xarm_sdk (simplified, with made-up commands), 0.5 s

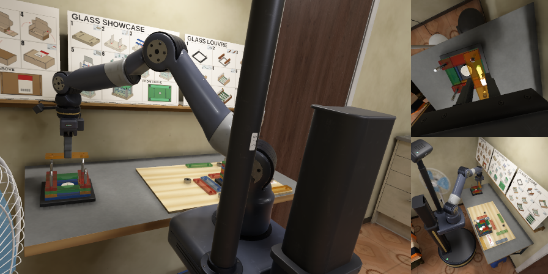R 514 377 124, 1 0 -100, 100 -8 1, 29. Base. Camera -428 488 463, 80 -54 -26, -52 -84 14
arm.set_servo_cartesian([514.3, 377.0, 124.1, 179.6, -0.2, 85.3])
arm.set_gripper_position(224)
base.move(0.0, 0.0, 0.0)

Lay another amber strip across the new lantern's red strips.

arm.set_servo_cartesian([513.6, 376.8, 102.1, 179.7, -0.1, 85.8])
arm.set_gripper_position(147)
base.move(0.1, 0.0, 0.0)
